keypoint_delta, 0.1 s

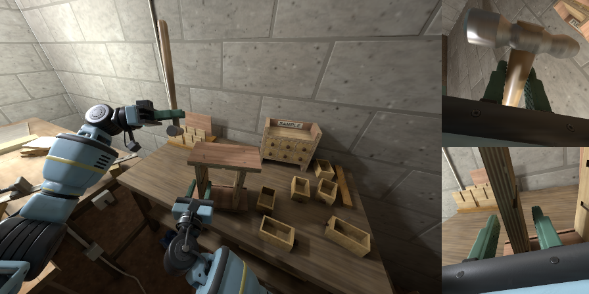R -66 395 346, 12 -1 99, 99 0 -12, 44. L -119 162 403, 100 -7 6, -2 48 88, 24. Base. Head -4 35. Camera 1330, 0 57 82, 100 0 0

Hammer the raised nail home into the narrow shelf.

R500500500500499499500500499 L500496499501487480500508522 B500500500 E501500
